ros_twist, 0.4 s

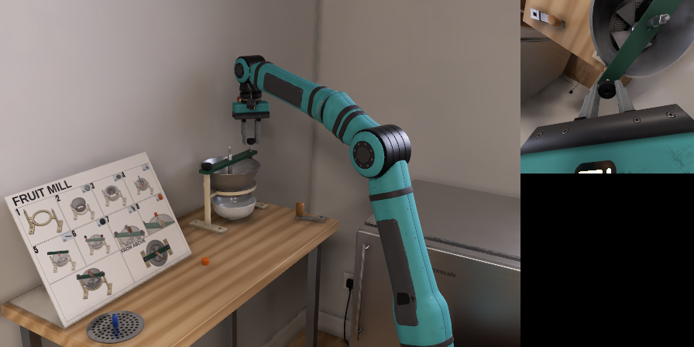R 603 -527 224, -1 0 -100, 92 39 0, 28. Camera 319 1207 689, 14 -94 -31, -99 -15 1

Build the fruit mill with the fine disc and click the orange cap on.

twist: {linear: {x: 0.000, y: -0.001, z: 0.000}, angular: {x: -0.01, y: -0.01, z: 0.01}}
gripper: {position: 0.000}
